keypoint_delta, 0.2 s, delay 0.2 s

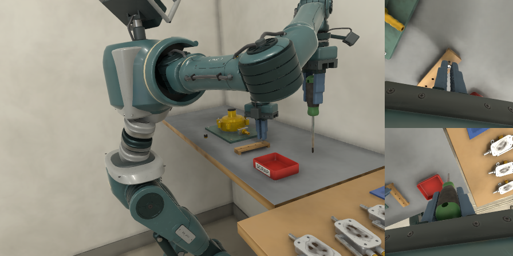R 286 151 652, -1 100 -2, 15 -2 -99, 32. L 221 335 922, 0 100 -1, 72 -1 -69, 8. Base. Camera 380, -3 29 96, 99 11 0

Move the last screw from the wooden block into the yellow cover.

R500500500505499468495500532 L475460538496500507504499494 B500500500
